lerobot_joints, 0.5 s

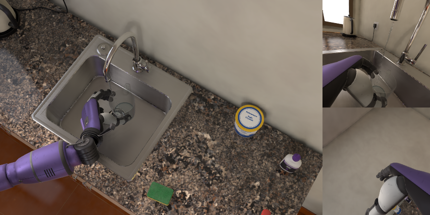R joints 33 32 -24 125 -112 32 -109, 669 -42 1530, -6 100 3, 97 5 24, 168, tips 26 -19 216, 37 182 218, 7 183 219, -22 184 213, -49 181 180. L joints -11 18 10 104 -34 -74 134, 581 801 854, 65 32 -69, 44 -90 0, 102, tips 26 -17 218, 42 -148 219, 11 -143 219, -17 -71 104, -37 -71 95. Torso joints 678. Camera 659 24 2668, 6 37 -93, 98 -21 -2
{"right_j1.pos": 33.0, "right_j2.pos": 32.1, "right_j3.pos": -23.7, "right_j4.pos": 125.1, "right_j5.pos": -111.9, "right_j6.pos": 31.8, "right_j7.pos": -108.9, "right_grip.pos": 100, "right_thumb_x.pos": 26.2, "right_thumb_y.pos": -18.5, "right_thumb_z.pos": 216.2, "right_index_x.pos": 36.8, "right_index_y.pos": 182.4, "right_index_z.pos": 218.3, "right_middle_x.pos": 7.0, "right_middle_y.pos": 183.1, "right_middle_z.pos": 219.3, "right_ring_x.pos": -21.9, "right_ring_y.pos": 183.8, "right_ring_z.pos": 212.8, "right_little_x.pos": -49.1, "right_little_y.pos": 180.7, "right_little_z.pos": 180.0, "left_j1.pos": -11.2, "left_j2.pos": 17.8, "left_j3.pos": 9.7, "left_j4.pos": 103.9, "left_j5.pos": -33.9, "left_j6.pos": -73.7, "left_j7.pos": 133.7, "left_grip.pos": 61, "left_thumb_x.pos": 25.5, "left_thumb_y.pos": -17.1, "left_thumb_z.pos": 217.5, "left_index_x.pos": 41.8, "left_index_y.pos": -148.5, "left_index_z.pos": 219.2, "left_middle_x.pos": 11.0, "left_middle_y.pos": -142.6, "left_middle_z.pos": 218.7, "left_ring_x.pos": -16.8, "left_ring_y.pos": -71.2, "left_ring_z.pos": 104.4, "left_little_x.pos": -37.1, "left_little_y.pos": -70.7, "left_little_z.pos": 94.5, "t1.pos": 678.3}

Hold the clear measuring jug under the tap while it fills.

{"right_j1.pos": 33.0, "right_j2.pos": 32.1, "right_j3.pos": -23.7, "right_j4.pos": 125.1, "right_j5.pos": -111.9, "right_j6.pos": 31.8, "right_j7.pos": -108.9, "right_grip.pos": 100, "right_thumb_x.pos": 26.1, "right_thumb_y.pos": -18.5, "right_thumb_z.pos": 216.2, "right_index_x.pos": 36.9, "right_index_y.pos": 182.3, "right_index_z.pos": 218.3, "right_middle_x.pos": 6.9, "right_middle_y.pos": 183.1, "right_middle_z.pos": 219.3, "right_ring_x.pos": -22.0, "right_ring_y.pos": 183.8, "right_ring_z.pos": 212.8, "right_little_x.pos": -49.1, "right_little_y.pos": 180.7, "right_little_z.pos": 180.0, "left_j1.pos": -11.2, "left_j2.pos": 18.4, "left_j3.pos": 10.0, "left_j4.pos": 106.0, "left_j5.pos": -33.0, "left_j6.pos": -75.5, "left_j7.pos": 132.3, "left_grip.pos": 52, "left_thumb_x.pos": 27.8, "left_thumb_y.pos": -41.6, "left_thumb_z.pos": 215.6, "left_index_x.pos": 40.4, "left_index_y.pos": -132.5, "left_index_z.pos": 218.3, "left_middle_x.pos": 11.0, "left_middle_y.pos": -133.4, "left_middle_z.pos": 217.4, "left_ring_x.pos": -17.4, "left_ring_y.pos": -73.7, "left_ring_z.pos": 98.1, "left_little_x.pos": -37.7, "left_little_y.pos": -72.5, "left_little_z.pos": 88.8, "t1.pos": 678.4}
